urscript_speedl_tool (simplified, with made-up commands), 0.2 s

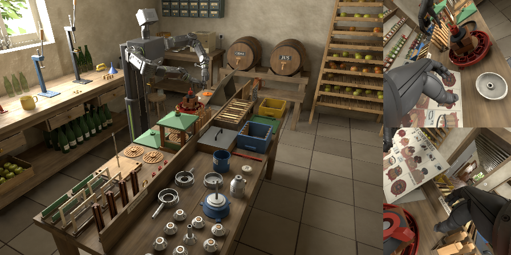R 46 694 1884, 27 96 3, 96 -27 9, 55, tips 13 3 105, 20 73 105, 5 70 105, -8 33 55, -18 33 50. L 92 728 2155, 0 100 0, -3 0 100, 47, tips 12 -9 105, 20 -68 105, 5 -69 106, -8 -34 56, -18 -33 50. Base. Camera 907, -1 47 88, 100 2 0

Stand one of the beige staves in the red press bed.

right: speedl(in_tool([-0.131, -0.001, 0.050, 0.27, -0.09, 0.53]), a=5)
right: rq_move(124)
right: set_thumb([0.001, 0.035, -0.001])
right: set_index([0.000, -0.031, 0.000])
right: set_middle([0.000, -0.017, -0.001])
right: set_ring([0.000, 0.000, 0.000])
right: set_little([0.000, 0.000, 0.000])
left: speedl(in_tool([0.000, 0.000, 0.000, 0.00, 0.00, 0.00]), a=5)
left: rq_move(105)
left: set_thumb([0.000, 0.000, 0.000])
left: set_index([0.000, 0.000, 0.000])
left: set_middle([0.000, 0.000, 0.000])
left: set_ring([0.000, 0.000, 0.000])
left: set_little([0.000, 0.000, 0.000])
set_base([0.000, 0.001, 0.00])
